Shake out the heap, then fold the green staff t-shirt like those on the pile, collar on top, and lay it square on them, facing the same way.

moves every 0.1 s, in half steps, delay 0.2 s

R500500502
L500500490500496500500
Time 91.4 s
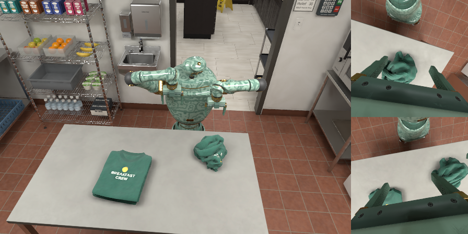C542 R494752561499600500600501499110e429718583 L565775562499600500600501500110e635728580

L497500473498488500495
R500498500 L496500452498478502500
L495500434496470501497
L495502425496466501500
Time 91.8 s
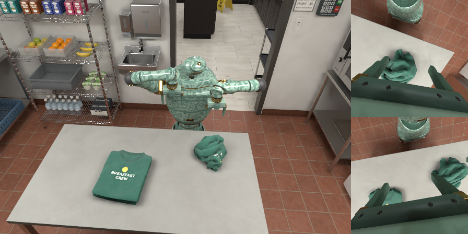C542 R494752561499600500600501499110e429718583 L564775556499600499600501508105e633728579

L495504425496466501496
L495506425496466501500
L495506427494464501497
L494506429494464501500
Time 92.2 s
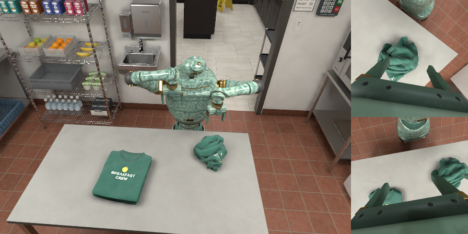C542 R494752561499600500600501499110e429718583 L563776542499600497595502530098e630728576

L495506434494464501497
L495508438493464503500
L496508442494466501497
L495508444496466501500
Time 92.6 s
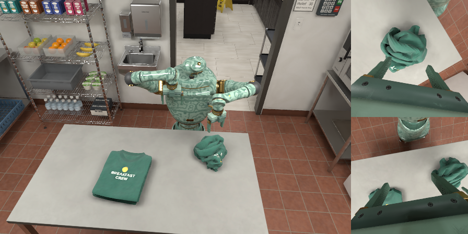C542 R494752561499600500600501499110e429718583 L562778527500600494584504554092e623728572

L495510446495464503500
L494512450495464505500
L496514452495466505497
L495518454493466505500
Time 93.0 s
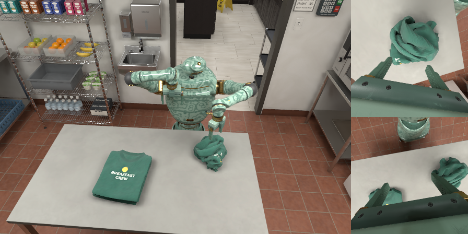C542 R494752561499600500600501499110e429718583 L561780515500600492568506573089e617729568

L495522456493466505500
L494522458495466503500
L496526458495464503496
L496528460495464505500
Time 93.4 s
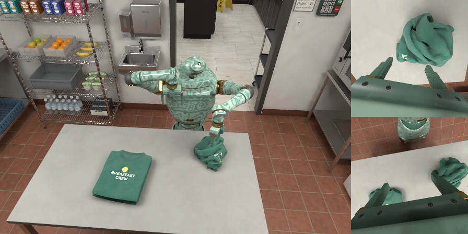C542 R494752561499600500600501499110e429718583 L560785504499599488544511589086e610732564

L495530464495466505500
L497530467495466505500
L496532469495466505500
L497530475495470505500
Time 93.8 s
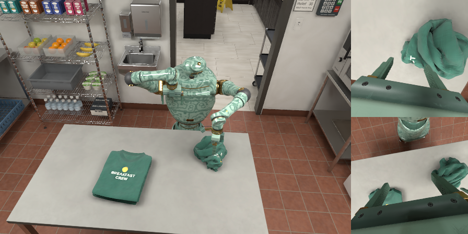C542 R494752561499600500600501499110e429718583 L559791497500599486522514597082e607734561

L497524483495476503497
L500512492498486502497
L500504498
hold
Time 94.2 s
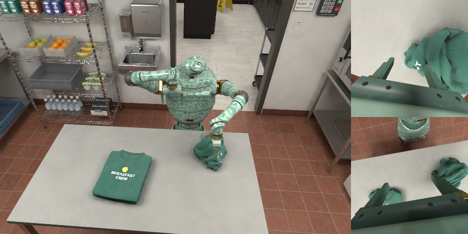C542 R494752561499600500600501499110e429718583 L559797492500599483501517599079e603738559

hold
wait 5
L500496502
hold
hold
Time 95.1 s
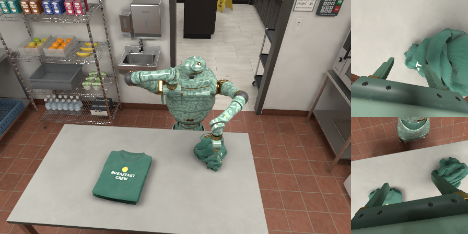C542 R494752561499600500600501499110e429718583 L559797492500599483501517599079e603738559

hold
L495508497502500500496
L488520491506500499484
L479534485510500500500
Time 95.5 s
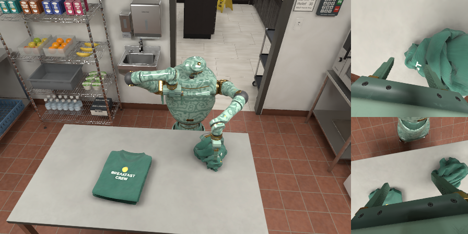C542 R494752561499600500600501499110e429718583 L559797492500599483501517599079e603738559

L475542485512500500488
L478550489515500499500
L483552492515500499500
L488556498
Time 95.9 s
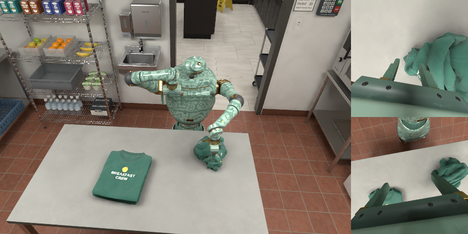C542 R494752561499600500600501499110e429718583 L555803489500599490501510599051e595744555

L494556501502500500500
L498558502
L499556504
L499546504
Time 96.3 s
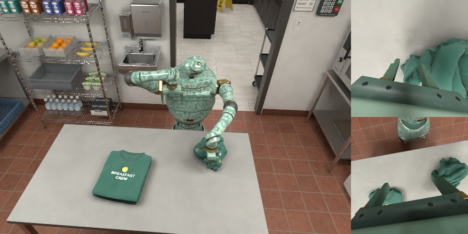C542 R494752561499600500600501499110e429718583 L552817488500600497501503600051e588756553

L499534504
L500518502
hold
L500512500
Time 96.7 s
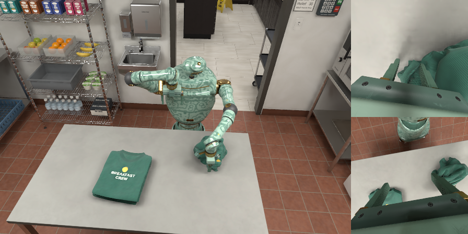C542 R494752561499600500600501499110e429718583 L552825489500600497501503600051e588759552

hold
hold
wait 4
L500508500498500502487
L500506500498500502475
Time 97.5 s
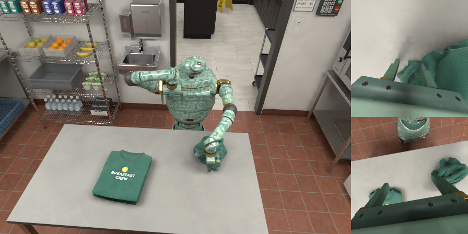C542 R494752561499600500600501499110e429718583 L552825489500600497501503600051e588759552

L500506500
hold
hold
L500504498500500500490
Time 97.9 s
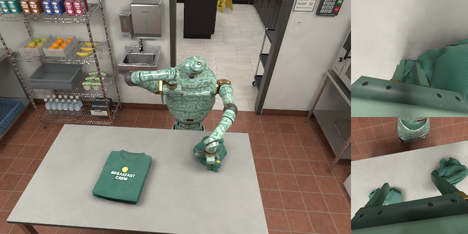C542 R494752561499600500600501499110e429718583 L552825489500600497501503600026e588759552

L500504498500500500490
L500506498498500500497
hold
L502504500
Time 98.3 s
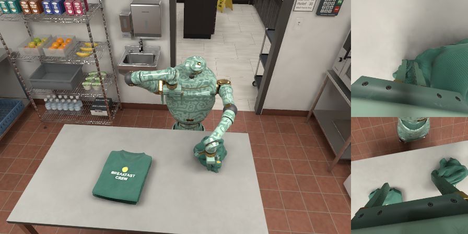C542 R494752561499600500600501499110e429718583 L552825489500600497501503600016e588759552

hold
L500504498500500500493
L500504498500500500493
hold
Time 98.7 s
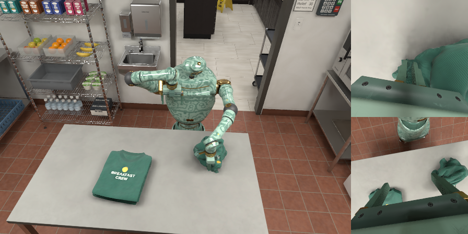C542 R494752561499600500600501499110e429718583 L552825489501600497501503600005e588759552

hold
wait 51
L502488500
L502470502
L501446504
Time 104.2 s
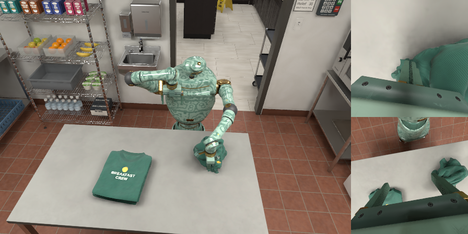C542 R494752561499600500600501499110e429718583 L552824489501600497501503600005e588758552

L500430510
L499420514500500500495
L499420516e509450514
L501422516500500500500e509448516
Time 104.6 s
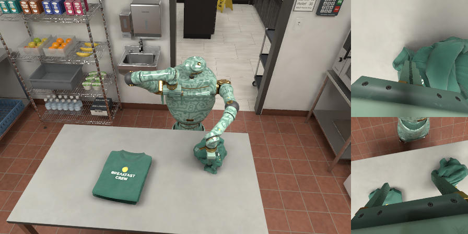C542 R494752561499600500600501499110e429718583 L552811491500600497501503600003e591751554

L500422518498502500500
L499424522496504499500
L499426526496506499500
L500428529496508499500
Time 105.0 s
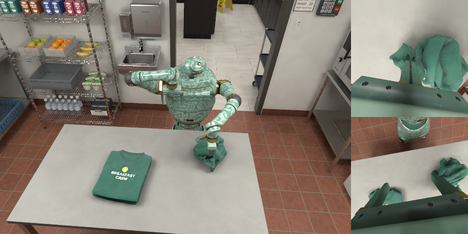C542 R494752561499600500600501499110e429718583 L552796494500600495502505600003e592742556

L500428531496508499500
L499428536494506501500
L498430538494506499500
L497434542496508499500
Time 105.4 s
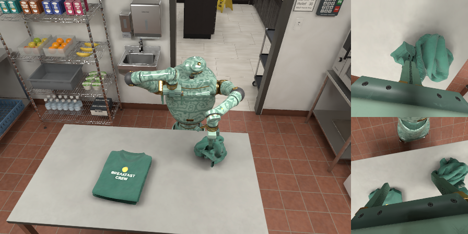C542 R494752561499600500600501499110e429718583 L552779501500600490507509599003e598730562

L495436544496508499500
L497438546496506499500
L498438549496506499500
L498440551496506499500
